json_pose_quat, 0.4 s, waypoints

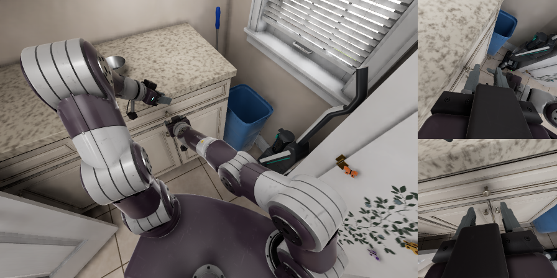R 463 328 99, 61 61 -51, 71 -71 0, 58. L 466 342 238, 62 -30 -72, -42 -91 1, 35. Camera 10 22 733, 53 15 -83, 28 -96 0
{"right": {"position": [0.463, 0.328, 0.099], "rotation": [0.191, -0.803, -0.332, -0.457], "gripper": 0.058}, "left": {"position": [0.466, 0.342, 0.238], "rotation": [0.086, 0.907, -0.199, 0.362], "gripper": 0.035}}

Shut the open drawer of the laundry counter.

{"done": true}
